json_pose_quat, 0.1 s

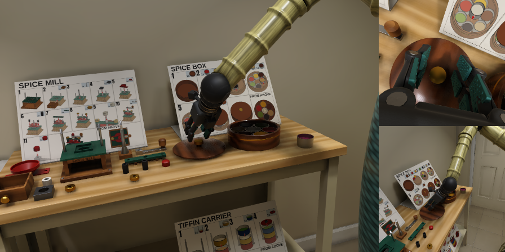R 799 -79 64, 63 -15 -76, -25 -97 -1, 49. Camera -13 548 426, 77 -56 -31, -61 -79 -7
{"arm": {"position": [0.799, -0.079, 0.064], "rotation": [0.038, 0.931, -0.122, 0.342], "gripper": 0.049}}

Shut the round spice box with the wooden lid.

{"arm": {"position": [0.799, -0.080, 0.052]}}
